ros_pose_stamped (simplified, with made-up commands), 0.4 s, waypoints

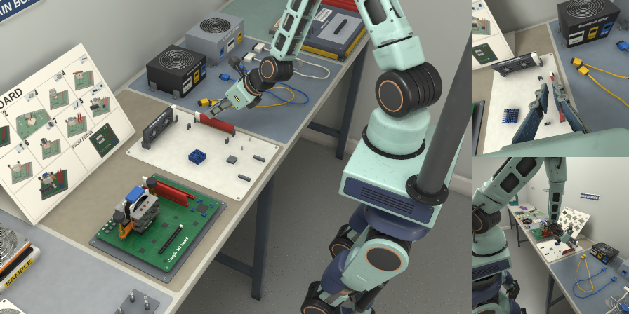R 546 -25 74, 67 -1 -74, -1 -100 0, 13. Base. Camera -66 1013 1008, 34 -65 -68, -88 -47 2
pose: {position: {x: 0.5461, y: -0.0250, z: 0.0743}, orientation: {x: 0.932, y: -0.007, z: 0.362, w: 0.001}}
gripper: {position: 0.0130}
base: {forward: 0.0000, left: 0.0000, turn_left: 0.000}

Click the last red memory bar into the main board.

pose: {position: {x: 0.5446, y: -0.0326, z: 0.0693}, orientation: {x: 0.934, y: -0.006, z: 0.358, w: 0.003}}
base: {forward: -0.0001, left: 0.0001, turn_left: 0.000}
